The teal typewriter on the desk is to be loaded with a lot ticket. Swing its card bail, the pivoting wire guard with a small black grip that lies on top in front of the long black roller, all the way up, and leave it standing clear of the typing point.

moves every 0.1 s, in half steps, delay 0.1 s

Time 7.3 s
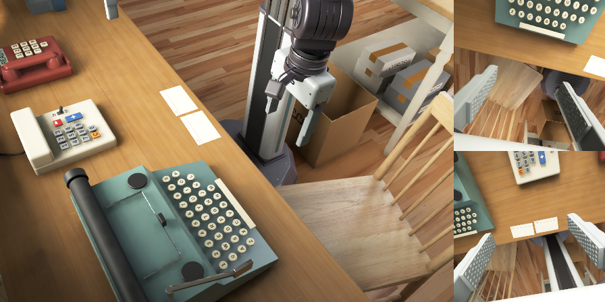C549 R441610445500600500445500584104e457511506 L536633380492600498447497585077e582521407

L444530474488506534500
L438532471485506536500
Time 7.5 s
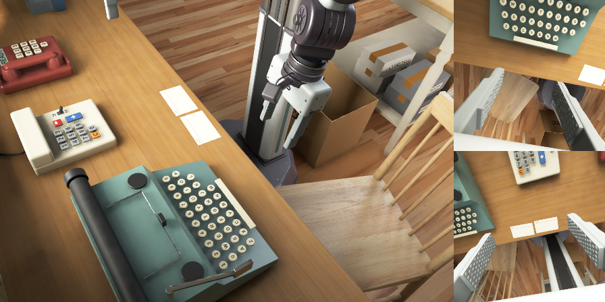C549 R441610445500600500445500584104e457511506 L530636377480598495449494586059e587526406

L436534470483504536500
L430536469482502535500
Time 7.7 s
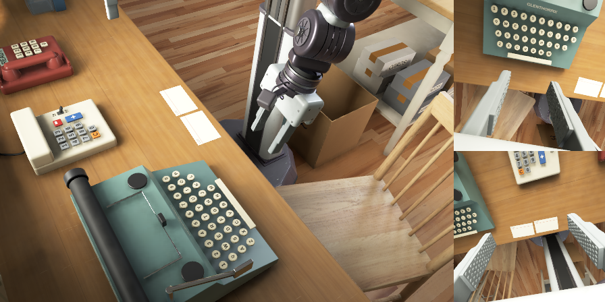C549 R441610445500600500445500584104e457511506 L524640374468594490452493587046e590533405

L424542468480500535500
L419546465478500535500
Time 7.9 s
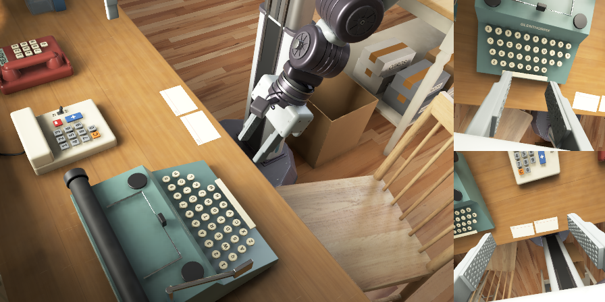C549 R441610445500600500445500584104e457511506 L514645370455588483453493588046e593543404

L423550462478496531500
L429550463481494525500
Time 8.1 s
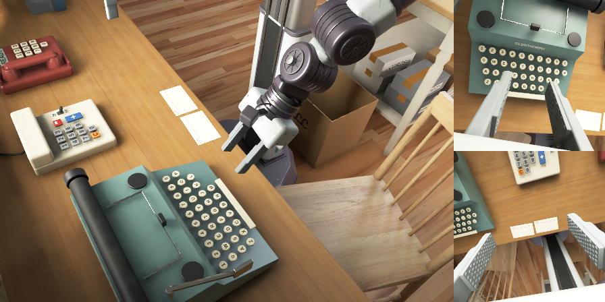C549 R441610445500600500445500584104e457511506 L508649367448583478453494588046e596559404

L431550467482492521500
L424554470483492517500
